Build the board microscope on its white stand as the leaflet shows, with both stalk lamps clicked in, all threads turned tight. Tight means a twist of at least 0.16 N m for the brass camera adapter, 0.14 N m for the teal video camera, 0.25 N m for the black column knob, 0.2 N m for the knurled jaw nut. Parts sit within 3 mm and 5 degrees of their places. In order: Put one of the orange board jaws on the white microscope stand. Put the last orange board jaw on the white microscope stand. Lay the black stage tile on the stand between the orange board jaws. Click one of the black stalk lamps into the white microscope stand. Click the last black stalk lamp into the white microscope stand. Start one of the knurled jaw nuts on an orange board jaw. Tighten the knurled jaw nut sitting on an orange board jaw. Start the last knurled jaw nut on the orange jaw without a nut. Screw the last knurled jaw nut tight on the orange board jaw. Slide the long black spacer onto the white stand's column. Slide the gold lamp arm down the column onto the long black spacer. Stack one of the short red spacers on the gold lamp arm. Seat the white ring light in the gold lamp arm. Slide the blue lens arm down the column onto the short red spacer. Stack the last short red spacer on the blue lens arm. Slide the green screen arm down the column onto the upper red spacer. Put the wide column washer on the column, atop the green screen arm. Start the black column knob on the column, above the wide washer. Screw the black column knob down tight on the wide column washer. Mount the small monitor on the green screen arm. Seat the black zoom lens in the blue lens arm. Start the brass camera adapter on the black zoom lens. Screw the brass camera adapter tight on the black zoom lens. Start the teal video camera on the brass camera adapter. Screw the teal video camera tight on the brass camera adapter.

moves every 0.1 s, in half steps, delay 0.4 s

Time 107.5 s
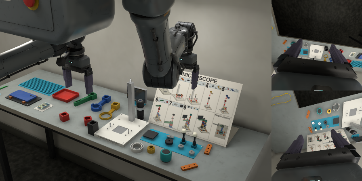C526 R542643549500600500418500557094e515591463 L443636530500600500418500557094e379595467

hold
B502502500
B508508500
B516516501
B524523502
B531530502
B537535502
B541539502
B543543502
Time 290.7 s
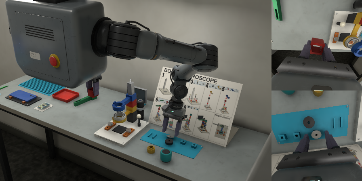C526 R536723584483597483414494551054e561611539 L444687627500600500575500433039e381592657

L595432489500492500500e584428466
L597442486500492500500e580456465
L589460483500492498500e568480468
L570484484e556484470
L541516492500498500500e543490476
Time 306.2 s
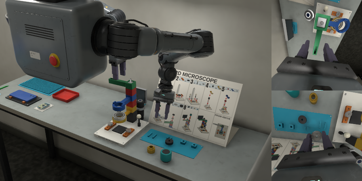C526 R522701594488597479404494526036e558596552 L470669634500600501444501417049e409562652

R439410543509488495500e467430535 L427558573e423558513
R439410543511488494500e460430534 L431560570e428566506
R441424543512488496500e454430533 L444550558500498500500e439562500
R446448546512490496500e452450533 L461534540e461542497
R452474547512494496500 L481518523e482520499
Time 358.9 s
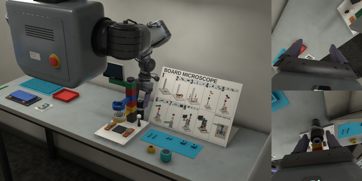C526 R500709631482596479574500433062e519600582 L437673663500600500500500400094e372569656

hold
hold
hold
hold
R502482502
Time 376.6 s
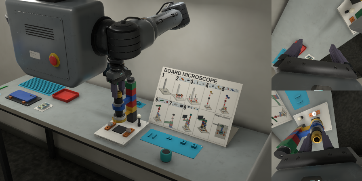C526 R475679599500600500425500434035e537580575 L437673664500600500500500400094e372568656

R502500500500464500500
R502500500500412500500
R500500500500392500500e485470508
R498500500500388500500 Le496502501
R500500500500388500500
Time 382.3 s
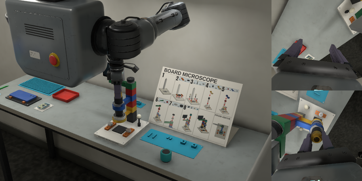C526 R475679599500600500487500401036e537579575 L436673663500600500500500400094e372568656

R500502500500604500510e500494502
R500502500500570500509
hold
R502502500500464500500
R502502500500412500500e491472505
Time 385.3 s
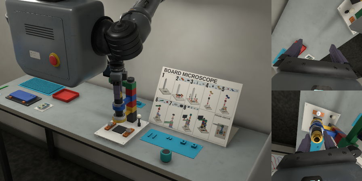C526 R475679599500600501501499600045e520553579 L437673663500600500500500400094e372568656

R500500500500478500500
hold
hold
hold
hold
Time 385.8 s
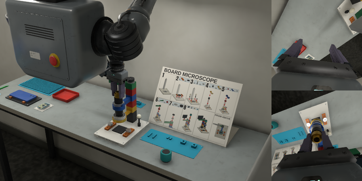C526 R475679599500600500421500562035e515549579 L437673663500600500500500400094e372568656

R500500500500548500500
R500500500500594500500
R500500500500610500500
R500500500500610500500
R500500500500610500500
R500500500500610500500
R500500500500610500500e524524497
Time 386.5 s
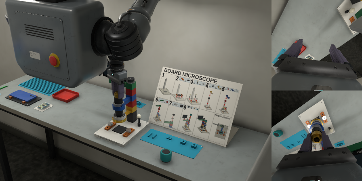C526 R475679599500600500456500590035e520554579 L437673663500600500500500400094e372568656

R500500500500612500500
R500500502500610500500
R500500502500610500500
R500500502500610500500e514528498
R500500502500612500500
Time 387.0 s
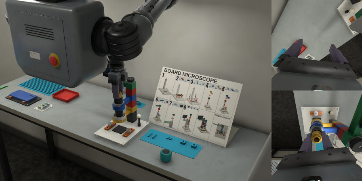C526 R475679599500600500548500588035e526560578 L437673663500600500500500400094e372568656

R500500500500612500500
R500500500500610500500e512526496
R500500500500610500500
R500500500500610500500
R502500500500610500500
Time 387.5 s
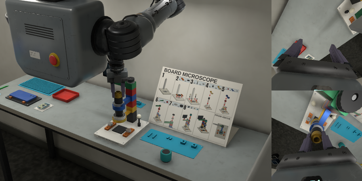C526 R475679599500600500599500489035e533571577 L437673663500600500500500400094e372568656

R502500500500610500500e507524495 Le502500500
R502502500500612500500
R502502500500612500500
R502502500500610500500e498500500 Le502500500
R502502498498610500500
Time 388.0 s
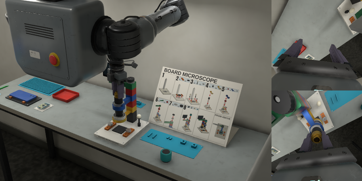C526 R475680599500600500539500408035e536578575 L436673663500600500500500400094e373568656

R502502498498610500500e502508500 Le502500500
R500502498500610500500e496492503 Le502500500
R500502498498610500500
R500502498498604500510e504516497 Le502500500
R500502498500570500509
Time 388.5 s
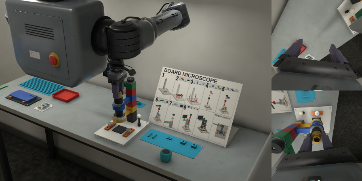C526 R475680599500600500447500415035e537581574 L437673663500600500500500400094e373568656

hold
R500502498498462500500
R500500500498408500500
R500498502500388500500e493472505
R500500500500384500500
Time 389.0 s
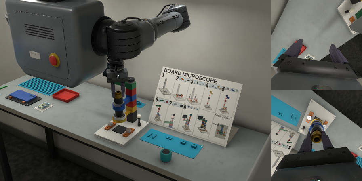C526 R475680599500600500400500492035e538582574 L437673664500600500500500400094e373568656

R500500500500384500500e491468505
R500498500500384500500
R500500502500384500500e487468506
R500500500500384500500
R500500500500384500500e483468506
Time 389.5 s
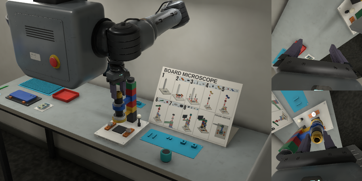C526 R475680599500600499443500418044e535576576 L437673663500600500500500400094e372568656

R500500500500384500500 Le496502501
R500500502500384500500
R498500500500384500500e478468505
R500498500500384500500
R500500500500384500500
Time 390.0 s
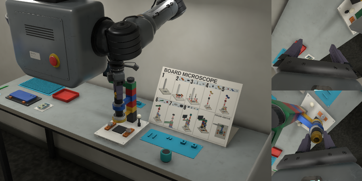C526 R475680599501600500549500413044e531567577 L437673663500600500500500400094e372568656

R500500500500384500500e474472504
R500500498500384500500
R500500500500384500500e472468502
R500500500500384500500
R500500500500384500500e482480501
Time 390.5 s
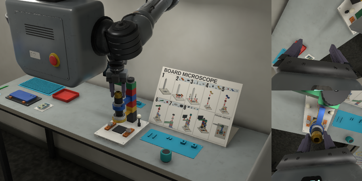C526 R475680599501600500600499506044e524559578 L437673663500600500500500400094e372568656

R500500500498384500479e492494501
R500500500498384500500e504502499
R500500500500392500500e502500500
R500500498500434500500
R500500500500478500500
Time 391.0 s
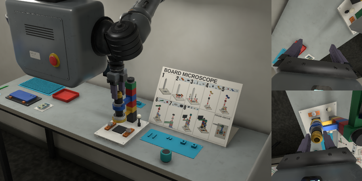C526 R475680599500600501548499588044e519553579 L437673663500600500500500400094e372568656

R500500500
hold
hold
hold
R500500500500548500500
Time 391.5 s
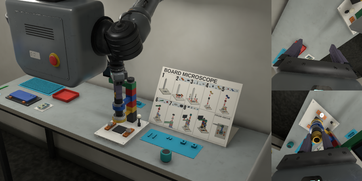C526 R475680599500600500475500597035e518552579 L437673663500600500500500400094e372568656

R500500500500598500500
R500500500500612500500
R500500500500612500500e526526496
R500500500500614500500
R500500500500612500500
R500500500500612500500
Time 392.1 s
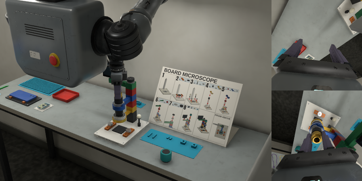C526 R475680599500600500523500597035e523557579 L437673663500600500500500400094e372568656

R500500500500614500500e516528498
R500500500500614500500
R500500500500608500500
R500500500500586500500
R500500500500564500500e504512499
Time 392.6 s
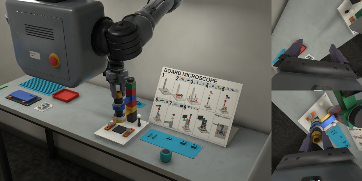C526 R475680599500600500593500536035e529564578 L437673663500600500500500400094e372568656

R500500500500554500500
R500500500500552500500
R500500500500552500500
R500500500500552500500
R500500500500552500500
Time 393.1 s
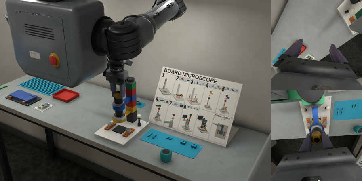C526 R475680599500600500586500449035e533571577 L437673663500600500500500400094e372568656

R500500500500548500500
R500500500500538500500
R500500500498526500500
R500500500498520500500
R500500500500518500500e500496500
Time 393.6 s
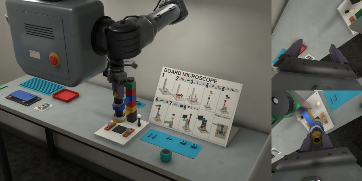C526 R475680599500600500547500412035e535575576 L437673663500600500500500400094e373568656

R500500500500518500500
R500500500500518500500
R500500500500520500500
R500500500500520500500
R500500500500518500500
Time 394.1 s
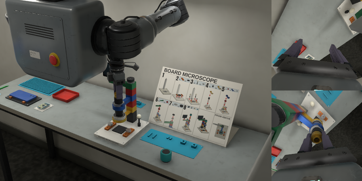C526 R475680599500600500527500404036e535576576 L437673663500600500500500400094e372568656

R500500500500516500500
R500500500500518500500
R500500500500500500500
hold
hold
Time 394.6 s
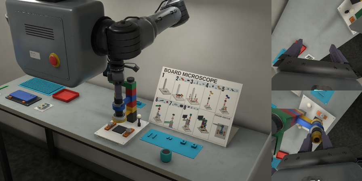C526 R475680599500600500511500401035e536577575 L437673663500600500500500400094e372568656

hold
hold
R500500500500532500500
R500500500500560500500
R502500500500546500500
hold
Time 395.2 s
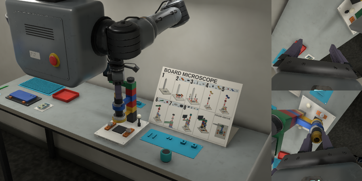C526 R475680599500600500510500400035e536578575 L437673663500600500500500400094e372568656

hold
R500500498500494500500
R500500500500488500510
R500500500500490500500
hold
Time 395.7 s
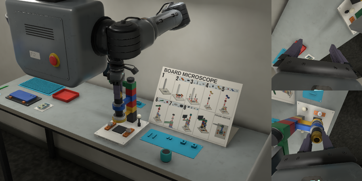C526 R475680599500600500482500402036e537580575 L437673663500600500500500400094e372568656

hold
hold
hold
R500498500
R500482500
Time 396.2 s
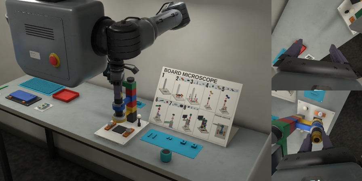C526 R475680599500600500488500401036e537580575 L437673663500600500500500400094e372568656

R504466499500498500500
R518470497500492500500e514468488
R535484493500484500500e527476478
R554510480498470500500e540494468
R566536466500458500526
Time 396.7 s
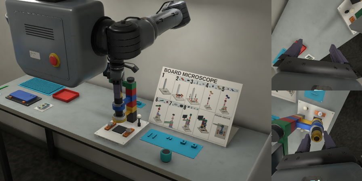C526 R475677599500600500488500401046e537579574 L437673663500600500500500400094e372568656

R567550446500448500500
R565554428500442500500
R564556420500438500500
R563556418500436500500e548516441
R562556421500436500500e554536424
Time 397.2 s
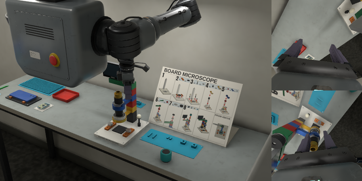C526 R488679593500600500515500401046e546575567 L437673663500600500500500400094e372568656

R562556421500438500500e562562396
R561556417500438500500e555572375
R563556418500436500500e542566365
R564558420500436498500e530550369
R560554423502438500500e518532370
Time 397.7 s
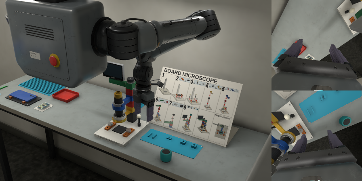C526 R506695571499600500569500427072e561583549 L437673664500600500500500400094e372568656

R549546434502448500500e508524386
R541538448500458500500e500516415
R526526470500474500500e498506456
R512516488502488500500
R504508497
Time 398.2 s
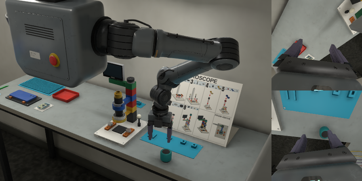C526 R522710548500600500597500477072e571598513 L437673663500600500500500400094e372568656

hold
R498500500
hold
hold
hold
